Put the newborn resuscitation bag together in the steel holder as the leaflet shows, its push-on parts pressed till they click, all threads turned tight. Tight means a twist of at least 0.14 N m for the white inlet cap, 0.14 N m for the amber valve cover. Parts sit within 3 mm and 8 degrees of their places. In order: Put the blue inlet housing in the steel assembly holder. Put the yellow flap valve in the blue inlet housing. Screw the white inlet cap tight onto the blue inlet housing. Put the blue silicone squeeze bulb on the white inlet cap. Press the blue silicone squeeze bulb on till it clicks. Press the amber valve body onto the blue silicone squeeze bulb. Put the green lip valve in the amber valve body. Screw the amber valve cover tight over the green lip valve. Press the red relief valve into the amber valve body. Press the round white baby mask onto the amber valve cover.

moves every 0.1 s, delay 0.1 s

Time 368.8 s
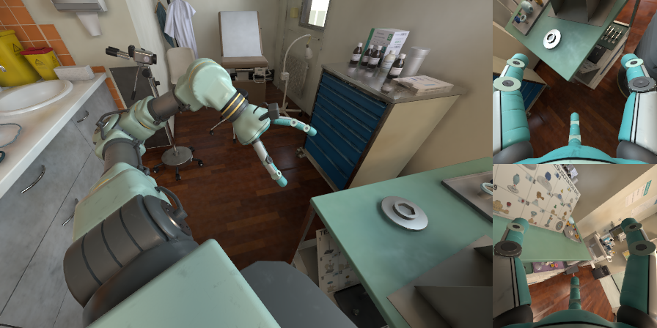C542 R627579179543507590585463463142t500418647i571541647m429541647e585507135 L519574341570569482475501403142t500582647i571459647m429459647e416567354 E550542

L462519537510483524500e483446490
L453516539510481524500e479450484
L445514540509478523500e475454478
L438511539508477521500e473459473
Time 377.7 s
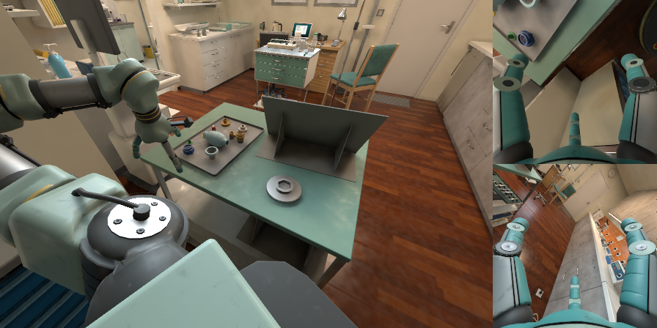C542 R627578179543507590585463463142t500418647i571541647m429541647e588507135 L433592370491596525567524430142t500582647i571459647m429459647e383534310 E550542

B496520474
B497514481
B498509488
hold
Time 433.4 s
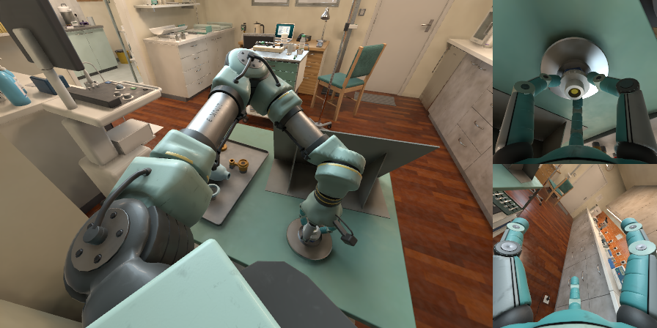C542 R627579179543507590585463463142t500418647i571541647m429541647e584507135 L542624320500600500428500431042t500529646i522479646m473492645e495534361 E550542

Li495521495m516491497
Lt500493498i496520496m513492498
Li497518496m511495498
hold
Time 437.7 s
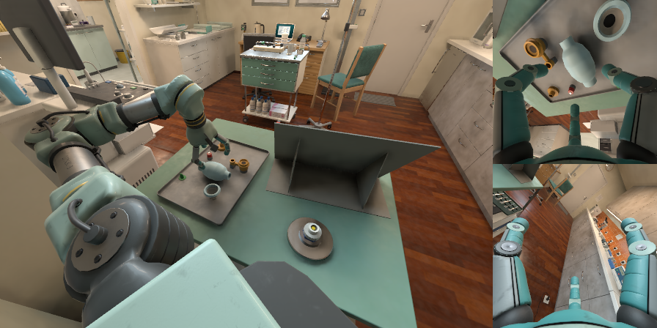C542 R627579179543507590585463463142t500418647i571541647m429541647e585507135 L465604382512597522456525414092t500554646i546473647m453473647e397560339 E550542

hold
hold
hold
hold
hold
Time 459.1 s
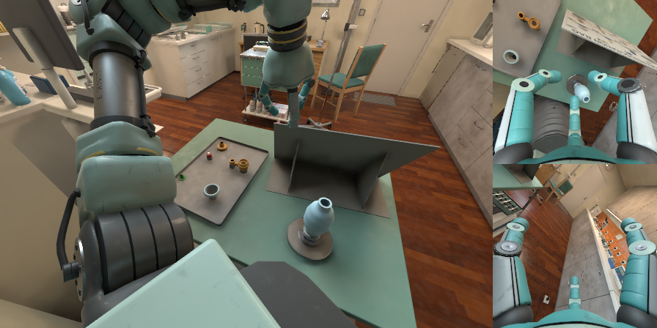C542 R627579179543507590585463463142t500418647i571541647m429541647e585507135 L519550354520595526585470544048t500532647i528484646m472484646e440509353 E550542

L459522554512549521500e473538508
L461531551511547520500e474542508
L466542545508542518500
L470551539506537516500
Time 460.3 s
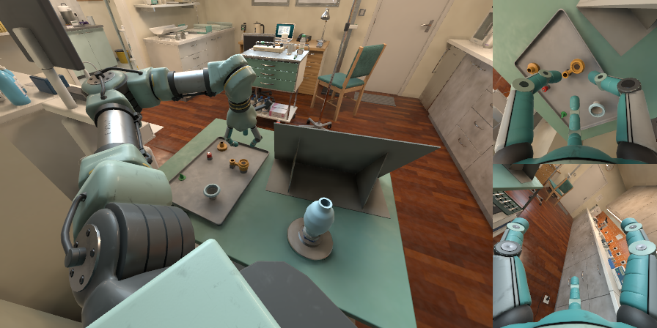C542 R627579179543507590585463463142t500418647i571541647m429541647e585507135 L495596388507596528580511441048t500532647i528484646m472484646e422544358 E550542

L495531505
L497515502500503501500
hold
L499500499
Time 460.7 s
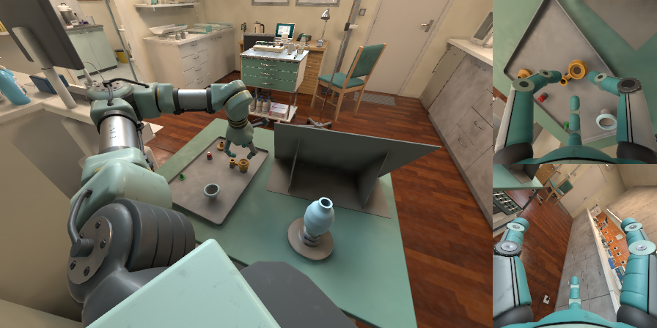C542 R627579179543507590585463463142t500418647i571541647m429541647e585507135 L493609390507596526576512436048t500532647i528484646m472484646e421548358 E550542

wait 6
L500499499
hold
hold
hold
L500508503492500502500
L501518507485500503500
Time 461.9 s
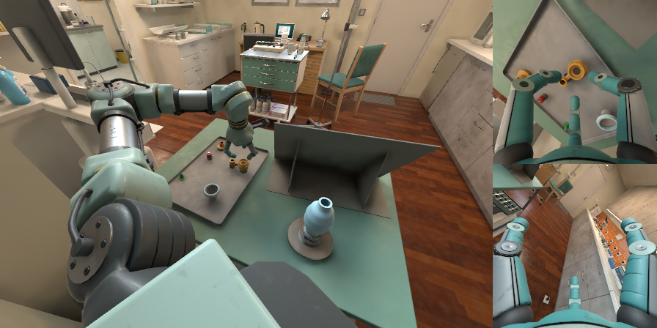C542 R627579179543507590585463463142t500418647i571541647m429541647e585507135 L494609390507596526575512435048t500532647i528484646m472484646e421548358 E550542

L502527511479500505500
L503529511480500504500
L502528508485500503500
L500524504491500502500
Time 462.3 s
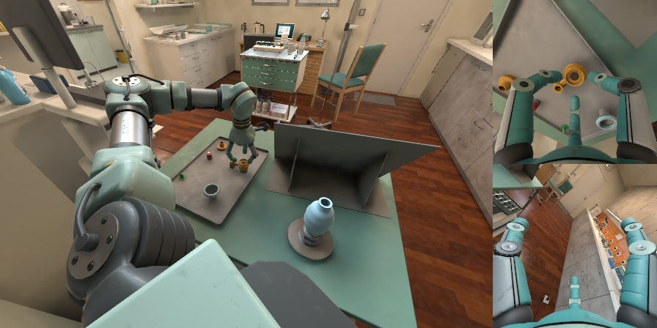C542 R627579179543507590585463463142t500418647i571541647m429541647e585507135 L494618392501600505575503434048t500532647i528484646m472484646e429547361 E550542

L499516501
hold
hold
Lt500496500i497502500m503502500
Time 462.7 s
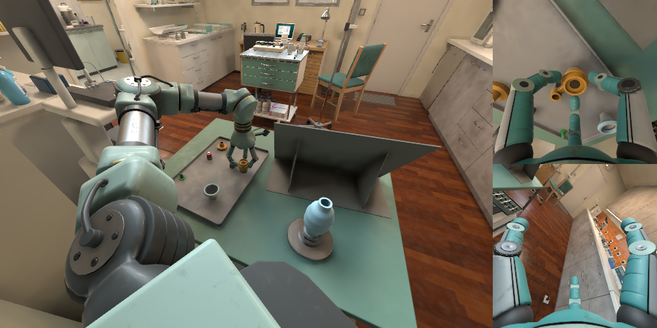C542 R627579179543507590585463463142t500418647i571541647m429541647e585507135 L494623393500600500575500434048t500532647i528484646m472484646e433547363 E550542

Lt500495500i496502500m504502500
Lt500495500m504502500
Lt500495500i496502500m504502500
Lt500495500i496502500m504502500
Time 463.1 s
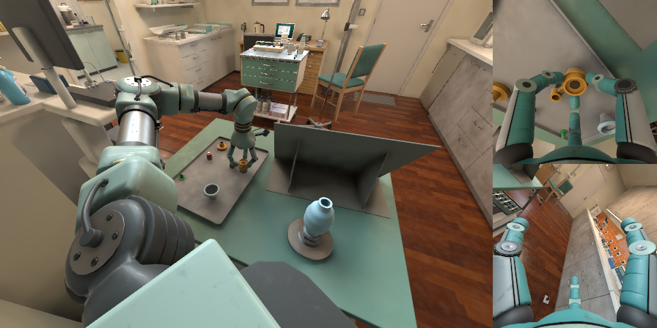C542 R627579179543507590585463463142t500418647i571541647m429541647e585507135 L494623393500600500575500434039t500527647i524486646m476486646e433547363 E550542

Lt500495500i496502500m504503500
Lt500501500i499501500m499500500
Lt500492497i491506496m510506496
Lt500484493i481511490m519512490
Lt500478489i474515484m527516484
Lm526515485
hold
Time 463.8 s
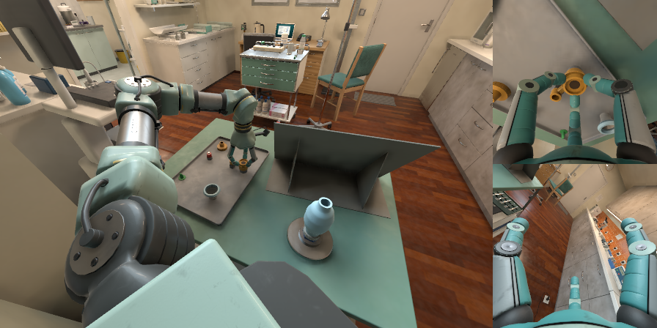C542 R627579179543507590585463463142t500418647i571541647m429541647e585507135 L494623393500600500575500434032t500523646i521488646m479488646e433547363 E550542

hold
L499484499
L499467499
L500448498501500499500
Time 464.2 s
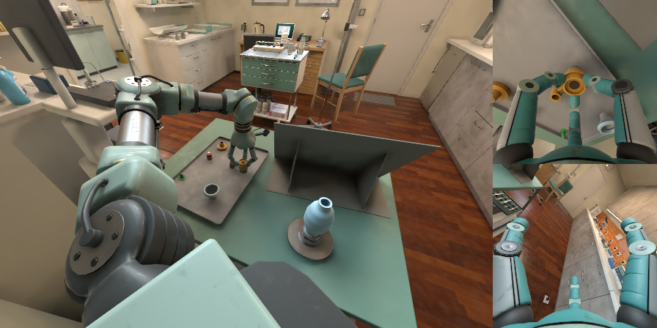C542 R627579179543507590585463463142t500418647i571541647m429541647e585507135 L494622393500600500575500434032t500522646i521488646m479487646e433547363 E550542

L502438496503499498500
L504431492506499498500
L505428489508498497500
L506426488509498497500
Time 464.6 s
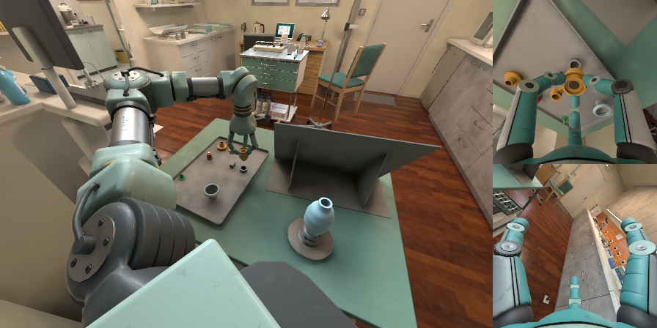C542 R627579179543507590585463463142t500418647i571541647m429541647e585507135 L495605392502600503575501434032t500522645i521487646m478487646e430543361 E550542

L506425487510498497500
L507425487510498497500t500482491i474515484m527515484
L507425487510498496500
L508426486510497496500
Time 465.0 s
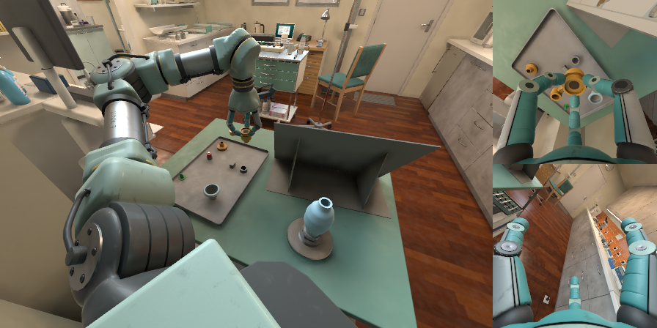C542 R627579179543507590585463463142t500418647i571541647m429541647e585507135 L497582389505599513577505436032t500522645i521487646m479487646e429537359 E550542

L509427483510497496500
L513429477509496495500
L518433471507495494500
L524441462505494493500
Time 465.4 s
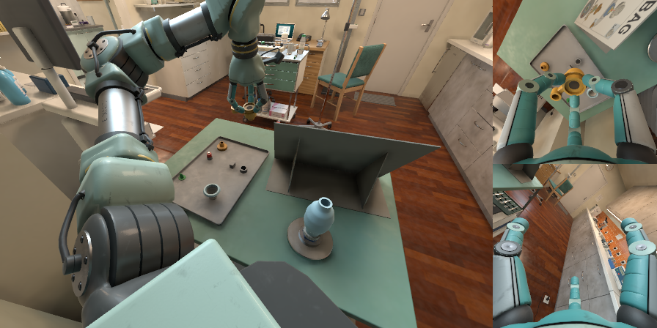C542 R627579179543507590585463463142t500418647i571541647m429541647e585507135 L500559384509597524579508439032t500522645i521487646m479487646e430527358 E550542

L529450455503493493500
L534462448500492493500
L537472444497491492500
L539484441495491492500
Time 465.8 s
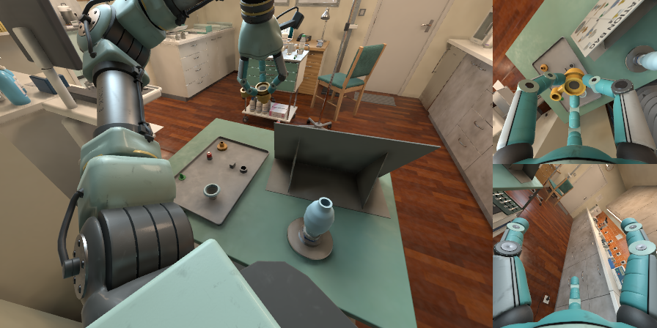C542 R627579179543507590585463463142t500418647i571541647m429541647e585507135 L509541371515594530584504445031t500522645i521487646m479487646e437516356 E550542

L540493440493491492500
L540502439492491494500
L540510440491491495500
L539520442490491498500
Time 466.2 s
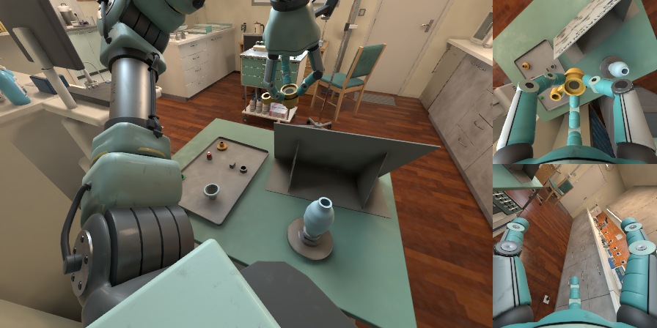C542 R627579179543507590585463463142t500418647i571541647m429541647e585507135 L522538352519595526589494454031t500522645i521487646m479487646e449510356 E550542

L537529445488491501500
L534539451488491504500
L531548456487492507500t500483492i473514484m528514483
L526556463488493509500
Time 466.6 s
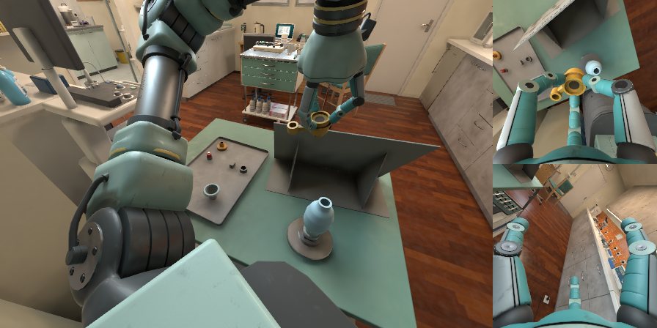C542 R627579179543507590585463463142t500418647i571541647m429541647e584507135 L534546334517597517593490464031t500522645i521487646m479487646e466511358 E550542

L522560469488494511500
L516556476489495511500
L511547482491496510500
L506530489
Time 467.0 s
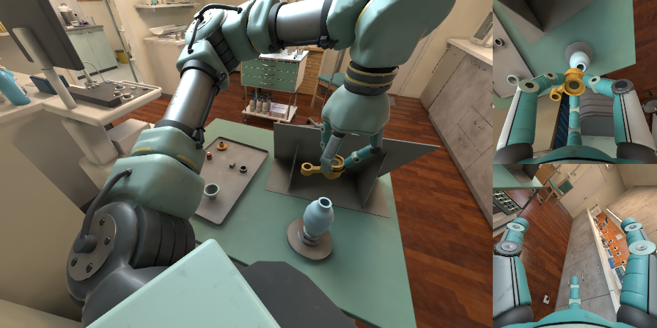C542 R627579179543507590585463463142t500418647i571541647m429541647e584507135 L542564323505600505596497472032t500522645i521487646m479487646e483520360 E550542

L502515495
hold
L498500500
hold
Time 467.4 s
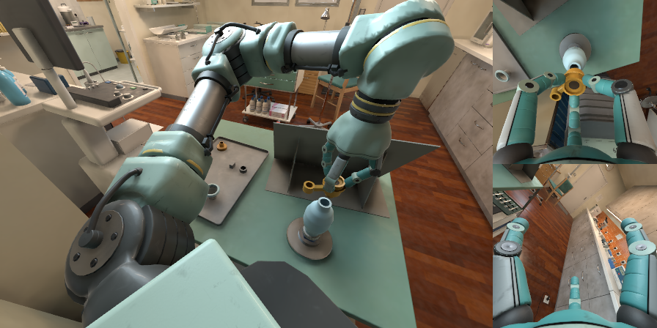C542 R627579179543507590585463463142t500418647i571541647m429541647e584507135 L543572320499600501597501474032t500522645i521487646m479487646e488525360 E550542

hold
hold
hold
L498499501
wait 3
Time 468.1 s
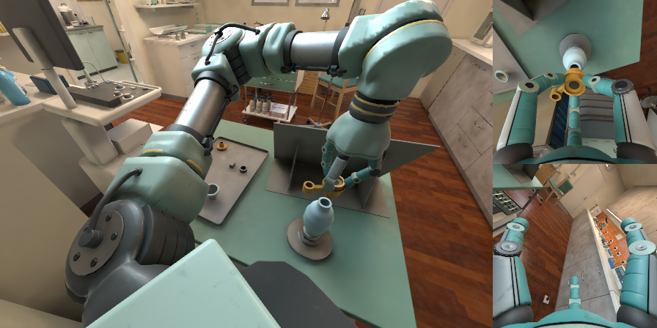C542 R627579179543507590585463463142t500418647i571541647m429541647e584507135 L543572320499600501597501474032t500522645i521487646m479487646e488525360 E550542

hold
Lt500483493i472513483m528513483
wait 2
L499509499500500502500
L499517499500500504500
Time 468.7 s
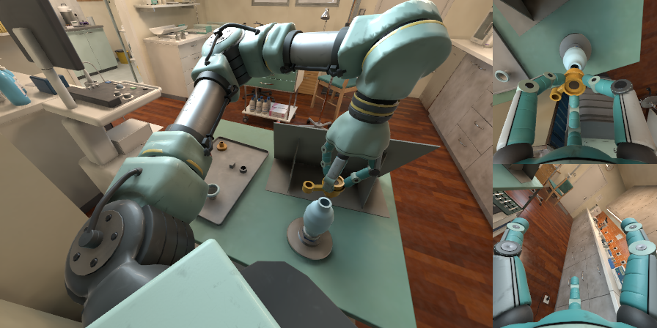C542 R627579179543507590585463463142t500418647i571541647m429541647e584507135 L543572320499600501597501474032t500522646i521487646m479487646e488525361 E550542

L499522499500501505500
L499520499
L499517500501500502500
L498515500
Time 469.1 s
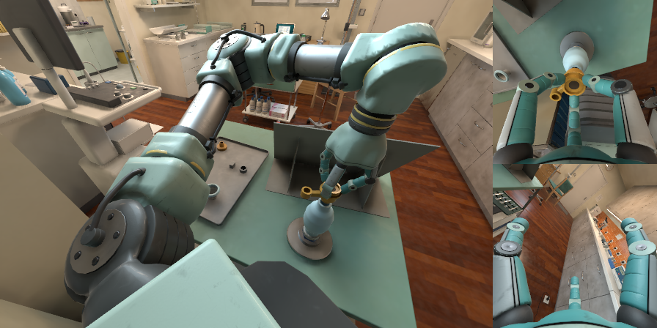C542 R627579179543507590585463463142t500418647i571541647m429541647e584507135 L543578320495600501596505474032t500522646i521487646m479487646e490527361 E550542

L498510500
hold
hold
hold
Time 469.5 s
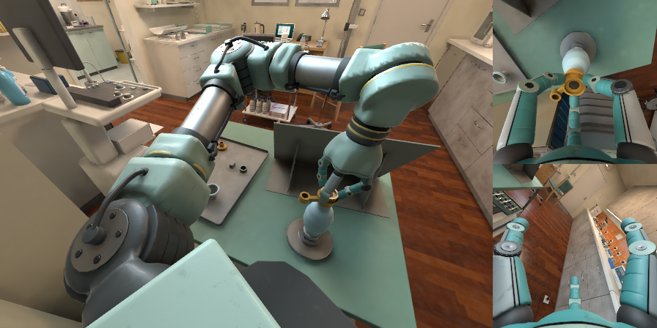C542 R627579179543507590585463463142t500418647i571541647m429541647e584507135 L543582320494600502596506474032t500522646i521487646m479487646e491530361 E550542

L498504500t500481491i469515480m532515480
L498508500t500479490i467516478m534516477
L498512500
L498515501i466516477
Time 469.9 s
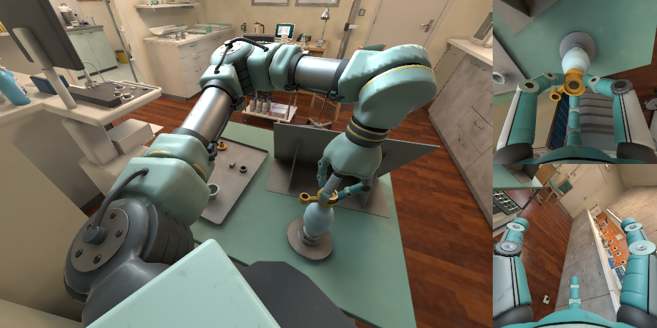C542 R627579179543507590585463463142t500418647i571541647m429541647e584507135 L543583320494600502596506474031t500521645i521487646m479486646e491530361 E550542

L499516501t500477487i469519479m531519479
L499514501
L499509501
L499504502
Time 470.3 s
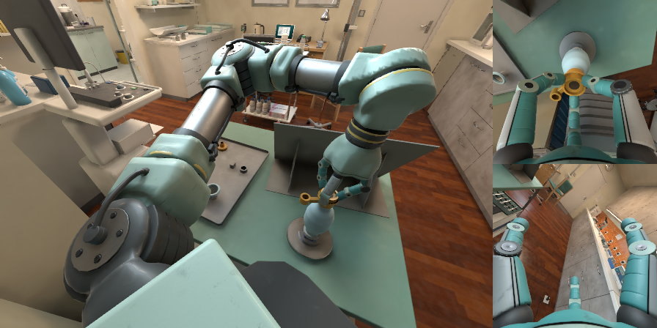C542 R627579179543507590585463463142t500418647i571541647m429541647e585507136 L544583320494600502596506474030t500520645i521487646m479487645e492531362 E550542

L499499502
L498495501
L498495500
hold
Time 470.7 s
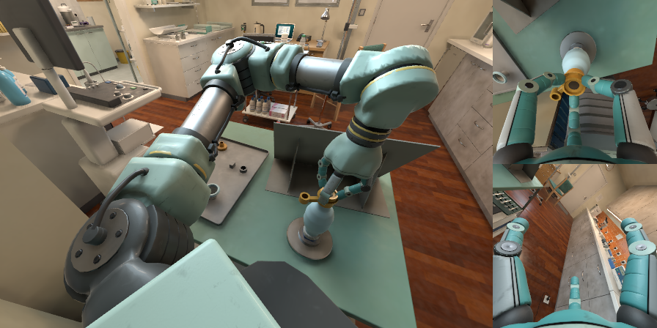C542 R627579179543507590585463463142t500418647i571541647m429541647e584507135 L543583320493600502596507474031t500520645i521487646m479486646e491530361 E550542

L498496499
hold
hold
hold
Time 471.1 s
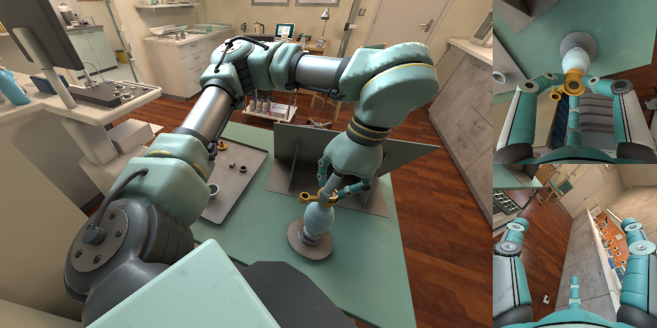C542 R627579179543507590585463463142t500418647i571541647m429541647e584507135 L543582320494600502596506474031t500520645i521487646m479486646e491529361 E550542

L499500500
L498502500t500483492i476515486m524515486
Lt500494498i491505497m509506497
Lt500501500i501500500m499500500
Lt500502500i502499500m498499500
Lt500503500i503498500m497498500
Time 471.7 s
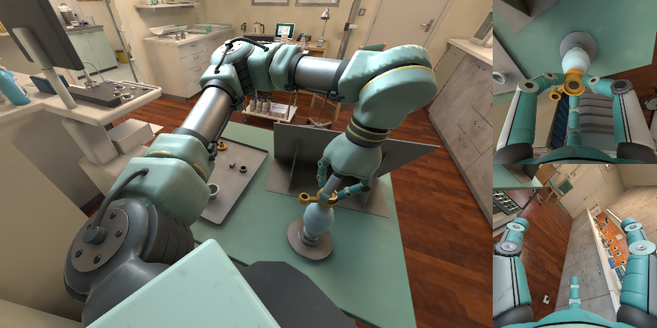C542 R627579179543507590585463463142t500418647i571541647m429541647e584507135 L543583320494600502596506474032t500521645i522486646m478486646e491530361 E550542

L499500501t500504500i503498500m497498500
Lt500508501i504498500m495498500
Lt500509501i503499500m497499500
Lm498500500
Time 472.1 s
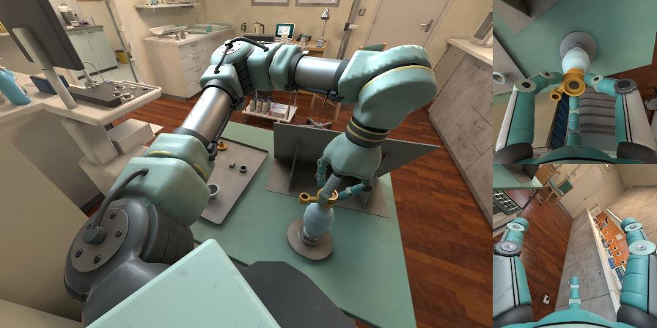C542 R627579179543507590585463463142t500418647i571541647m429541647e584507135 L543583320494600502596506474041t500526645i525484647m475484646e491530361 E550542

Lt500503501i501500500
hold
hold
L494486506501501499500t500492500i493504500m507504500
L488475514502501498500t500497499i497502499m503502499
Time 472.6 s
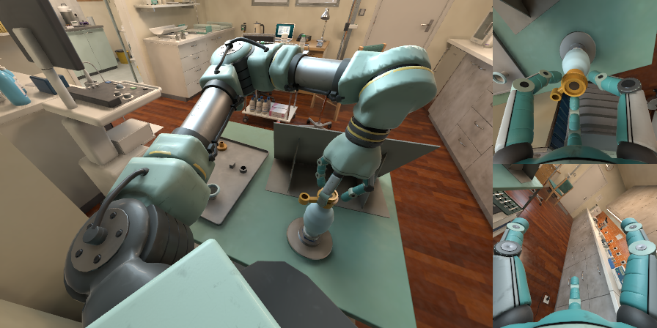C542 R627579179543507590585463463142t500418647i571541647m429541647e584507135 L543583320494600502596506474048t500532647i527484647m473484646e491530361 E550542

L476470529504502495500t500489496i486508495m513508495
L466475543506502493500t500495500i496503500m504503500
L458482553508503491500t500497501m502501501
L455487557509503491500t500500502i501500503m499500503
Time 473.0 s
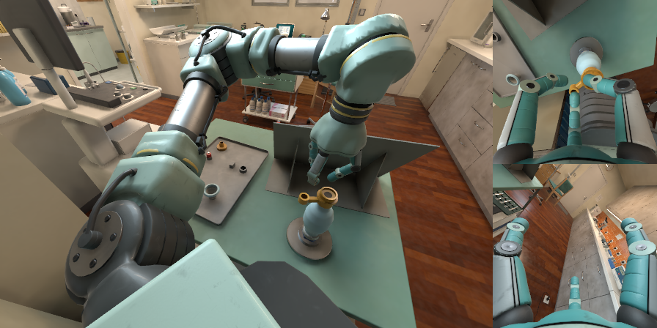C542 R627579179543507590585463463142t500418647i571541647m429541647e584507135 L537575329499600506596502472027t500523645i518490645m482489645e481525363 E550542

L452491557509504492500t500498499i497502499m503502499
L449496554509504494500t500487495i483510492m517510492
L445502548508504496500t500497499i496502498m504502498
L441509543507503498500t500492497i489506495m510506495
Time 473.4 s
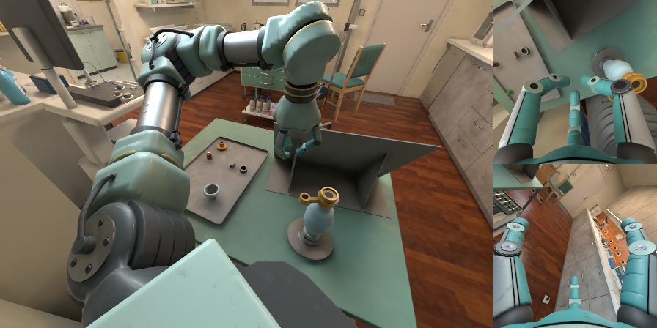C542 R627579179543507590585463463142t500418647i571541647m429541647e584507135 L523572348509598515595496468013t500517644i511494643m488493643e456527364 E550542

L439516536505503500500t500506503i509495504m492495504
L437523530504502502500m493496504
L436528524503502503500
L436531520502502504500t500502501
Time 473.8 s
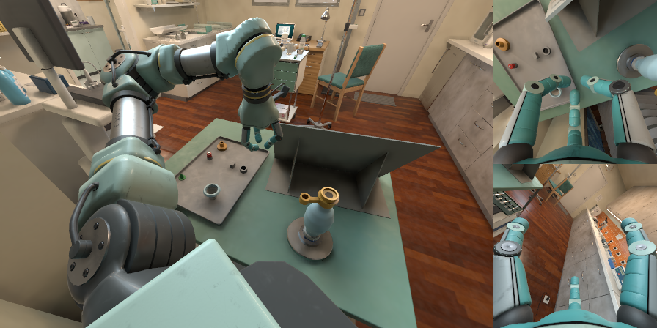C542 R627579179543507590585463463142t500418647i571541647m429541647e585507135 L504578360510597520594498465021t500520646i515491645m484491645e434536361 E550542

L436532517502502505500i502499501
L436533516501502506500
L436534516501502506500
L436534516501502506500
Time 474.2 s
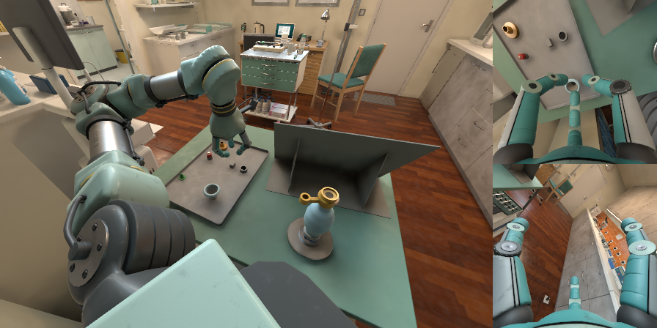C542 R627579179543507590585463463142t500418647i571541647m429541647e585507135 L484588366506597522593503463026t500521646i518490646m483490646e415549354 E550542

L436534516501502506500
L436533516501502506500
L436533516501502506500
L436533516501502506500
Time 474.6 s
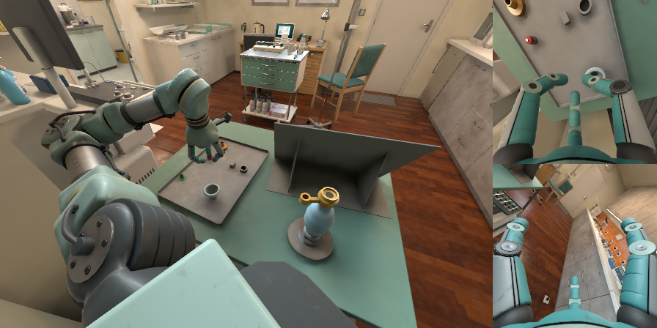C542 R627579179543507590585463463142t500418647i571541647m429541647e585507135 L464599372501597522592508461026t500521646i518490646m483490646e401562342 E550542

L436533516501502506500e468512456
L438532516501502505500e472508458
L445528514501502505500e477504464
L454523511501502504500e483499472
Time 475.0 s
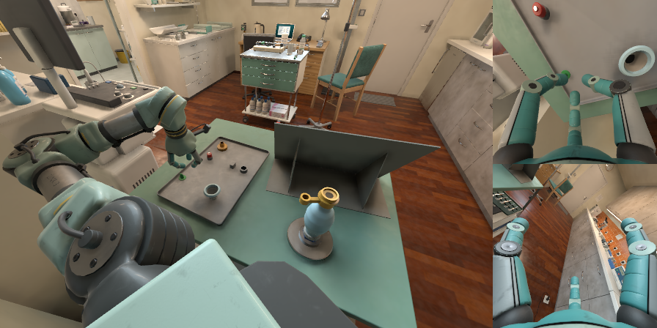C542 R627579179543507590585463463142t500418647i571541647m429541647e585507135 L444611378495597523590514459026t500521646i518490647m482490646e390567329 E550542

L470514507e489497482
Le494495491
hold
hold
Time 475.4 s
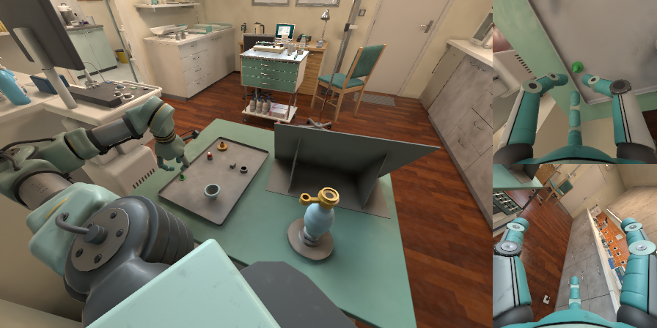C542 R627579179543507590585463463142t500418647i571541647m429541647e585507135 L434616380493597524589517457026t500521646i518490647m482490646e385567321 E550542

L500499499
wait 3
L500499498
hold
hold
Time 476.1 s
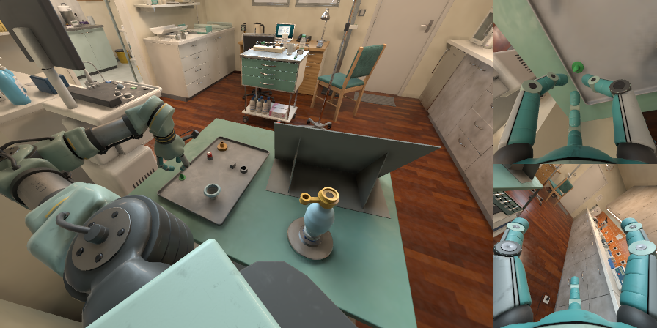C542 R627579179543507590585463463142t500418647i571541647m429541647e585507135 L434615380493597524589517458026t500521646i518490647m482490646e385566321 E550542

hold
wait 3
L498511505492500497500
L497522510485500495500
L496532513480500494500
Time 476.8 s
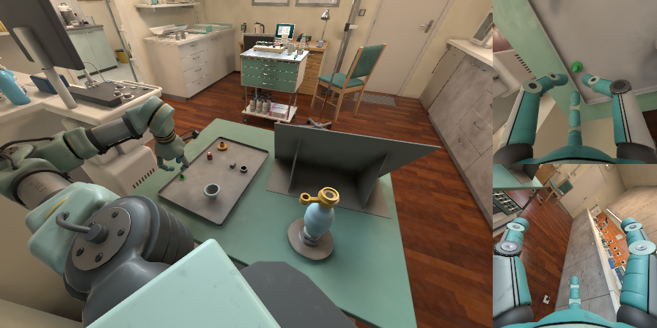C542 R627579179543507590585463463142t500418647i571541647m429541647e585507135 L434616380493597523589516457026t500521646i518490647m482490646e385566322 E550542

L496533512481500494500e513502521
L497531508487500496500e510504515
L498526504t500496500i496502500m503502500e507507509
L498517501498500499500t500495500m504502500
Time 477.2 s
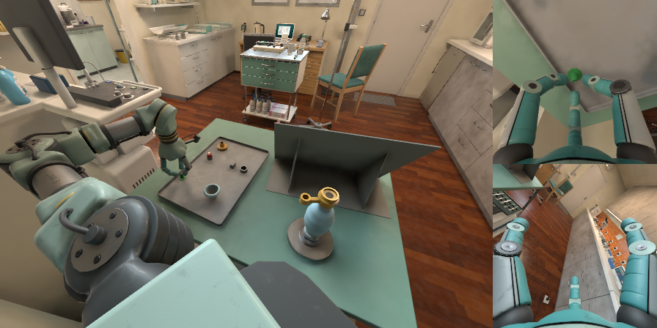C542 R627579179543507590585463463142t500418647i571541647m429541647e585507135 L434626383499600502590502455026t500521646i518490647m482490646e389566328 E550542

L499508499i496502500
Lt500495500i496502500m504502500
Lt500495500i496502500m504502500
Li496503500m504502500
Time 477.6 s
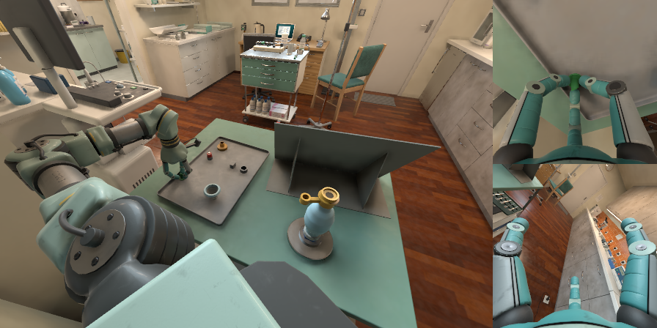C542 R627579179543507590585463463142t500418647i571541647m429541647e585507135 L433631384500600500590500455016t500516646i514492647m486492646e390568329 E550542

Lt500495500i495503500m504503500
Lt500499499i498501499m501501499
Lt500495497i494504496m506504496
Lt500492495i489506493m512507493
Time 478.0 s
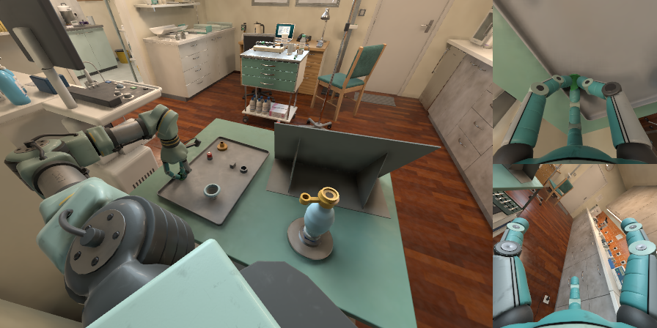C542 R627579179543507590585463463142t500418647i571541647m429541647e585507135 L434631384500600500590500455010t500513647i512493647m488493647e390568329 E550542

Lt500489495i487508492m514508492
Lt500490495
hold
hold
